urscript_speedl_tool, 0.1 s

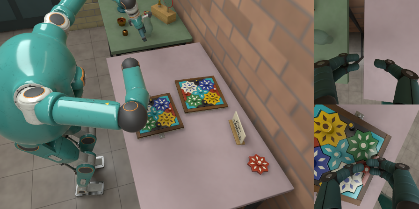R -70 863 646, 13 94 -33, -71 -14 -69, 6, tips 0 -14 130, 12 7 129, -12 12 131. L -65 777 1121, 28 94 19, 24 12 -96, 30, tips 0 24 129, 12 -23 131, -12 -23 130. Camera 1742, 1 77 63, 100 -1 0

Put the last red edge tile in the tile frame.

speedl(in_tool([-0.004, -0.004, 0.012, 0.08, 0.07, -0.06]), a=5) # right
rq_move(255) # right
set_thumb([0.000, 0.000, 0.000]) # right
set_index([0.000, 0.000, 0.000]) # right
set_middle([0.000, 0.000, 0.000]) # right
speedl(in_tool([0.000, 0.000, 0.000, 0.00, 0.00, 0.00]), a=5) # left
rq_move(194) # left
set_thumb([0.000, 0.000, 0.000]) # left
set_index([0.000, 0.000, 0.000]) # left
set_middle([0.000, 0.000, 0.000]) # left
